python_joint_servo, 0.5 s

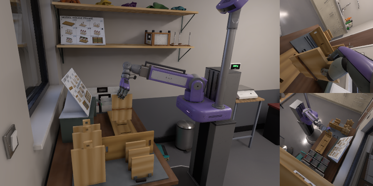R joints 21 100 39 37 -95 -117, 582 -91 302, 37 -7 -92, -4 99 -9, 7, tips 16 35 122, 22 58 122, 5 56 123, -12 56 119, -28 54 107. Torso joints 710. Base. Camera 820 1174 757, -27 -91 -31, -96 27 3
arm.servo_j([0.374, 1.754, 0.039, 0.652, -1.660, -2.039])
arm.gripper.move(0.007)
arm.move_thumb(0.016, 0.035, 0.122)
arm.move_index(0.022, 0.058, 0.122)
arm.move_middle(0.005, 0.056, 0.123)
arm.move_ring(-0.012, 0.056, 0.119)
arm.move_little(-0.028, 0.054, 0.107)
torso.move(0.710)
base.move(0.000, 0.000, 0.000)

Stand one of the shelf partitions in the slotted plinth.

arm.servo_j([0.557, 1.647, 0.068, 0.693, -1.753, -2.272])
arm.gripper.move(0.000)
arm.move_thumb(0.014, 0.056, 0.113)
arm.move_index(0.020, 0.046, 0.118)
arm.move_middle(0.004, 0.049, 0.119)
arm.move_ring(-0.012, 0.053, 0.118)
arm.move_little(-0.027, 0.053, 0.107)
base.move(0.000, 0.000, 0.001)
